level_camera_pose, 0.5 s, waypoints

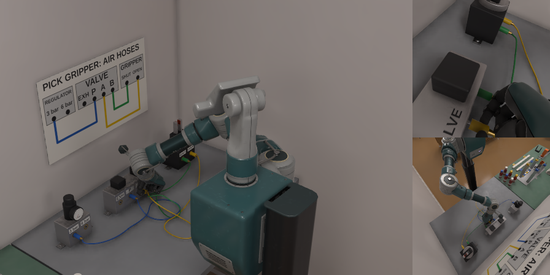R -218 1193 1668, -32 95 6, 63 17 76, 1, tips 16 36 106, 18 59 108, 7 45 63, -10 43 55, -22 42 51. Base. Camera 1224, 0 50 87, 100 0 0
R445798667468595506563517576001t500500500i500500500m500500500r500500500l500500500 B500500500

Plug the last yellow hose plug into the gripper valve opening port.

R443798668468594507567517572000t506526481i506476481m500499501r500500501l501499501
